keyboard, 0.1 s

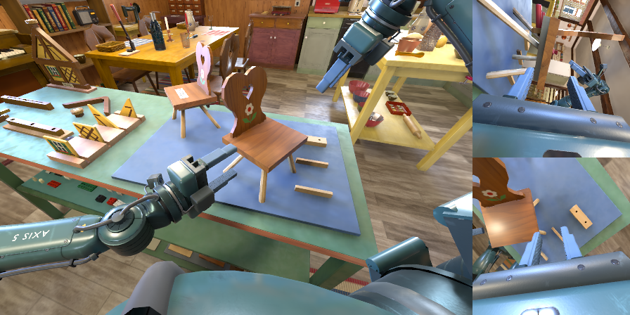R 207 159 418, -28 92 28, 71 0 71, 35. L -13 270 273, 72 1 70, 0 -100 1, 60. Base. Head -20 43. Camera 417, 0 68 73, 100 0 0

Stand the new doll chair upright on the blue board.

L> a4 r6 s4
